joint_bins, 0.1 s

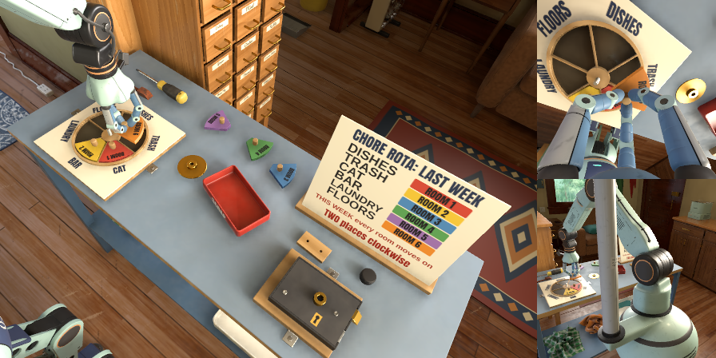R joints -17 37 96 -7 40 111, 491 144 83, 1 -4 -100, 3 -100 4, 8, tips 0 -12 146, 10 6 146, -11 6 146. Torso joints 275. Base. Camera 216 -438 724, 48 29 -83, 62 -78 8

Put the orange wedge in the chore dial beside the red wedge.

126 131 127 125 125 137 0 128 128 128 129 128 129 128 128 128 128 128 128 128
